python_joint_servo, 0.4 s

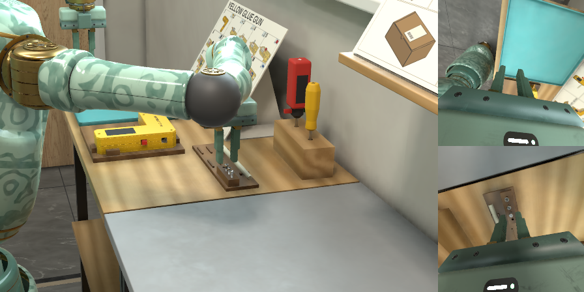R joints 106 62 -91 115 -125 107 -52, 490 -289 56, 0 0 -100, -95 32 0, 20. L joints 113 61 -78 124 -124 129 90, 443 259 161, 0 0 -100, 94 -33 0, 25. Torso joints 178. Base. Camera -347 -1388 616, 56 75 -36, 81 -59 2
right.servo_j([1.852, 1.077, -1.595, 2.012, -2.187, 1.874, -0.911])
right.gripper.move(0.020)
left.servo_j([1.970, 1.060, -1.362, 2.162, -2.158, 2.245, 1.564])
left.gripper.move(0.025)
torso.move(0.178)
base.move(0.000, 0.000, 0.000)

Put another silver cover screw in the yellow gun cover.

right.servo_j([1.830, 1.077, -1.599, 2.012, -2.195, 1.850, -0.900])
